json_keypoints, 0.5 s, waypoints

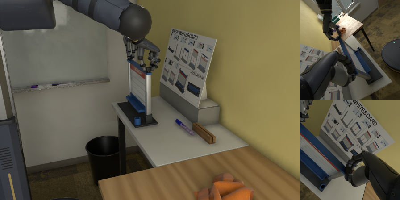R 478 -93 263, 0 0 -100, 98 18 0, 19, tips 15 31 124, 25 64 125, 6 64 124, -10 43 56, -22 41 51. L 488 165 263, 0 0 -100, 8 100 0, 19, tips 15 -31 124, 24 -65 125, 6 -65 125, -10 -43 56, -22 -41 51. Camera 19 -1165 571, 37 85 -36, 92 -40 0
{"right": {"points": [477.9, -92.6, 382.9, 459.0, -96.3, 262.9, 496.9, -89.4, 262.9], "thumb": [15.0, 30.9, 123.7], "index": [24.6, 64.5, 125.2], "middle": [5.7, 64.4, 124.5], "ring": [-10.1, 43.1, 55.5], "little": [-21.9, 41.4, 51.1]}, "left": {"points": [488.7, 165.1, 383.1, 490.0, 184.5, 263.1, 486.8, 145.8, 263.1], "thumb": [15.3, -30.8, 123.6], "index": [23.7, -64.5, 125.0], "middle": [6.4, -64.8, 124.6], "ring": [-10.5, -42.6, 55.8], "little": [-22.0, -41.3, 50.6]}}

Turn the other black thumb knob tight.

{"right": {"points": [477.8, -92.5, 382.7, 465.5, -90.6, 262.7, 489.8, -94.6, 262.7], "thumb": [19.2, 58.1, 112.6], "index": [21.7, 50.0, 120.3], "middle": [5.3, 52.3, 119.2], "ring": [-10.4, 42.6, 55.6], "little": [-21.5, 41.4, 51.1]}, "left": {"points": [488.7, 164.6, 383.7, 493.1, 176.4, 263.7, 484.3, 153.3, 263.7], "thumb": [14.9, -48.8, 117.6], "index": [22.7, -54.0, 122.0], "middle": [5.4, -55.9, 121.1], "ring": [-10.7, -42.8, 55.6], "little": [-21.4, -40.9, 50.9]}}
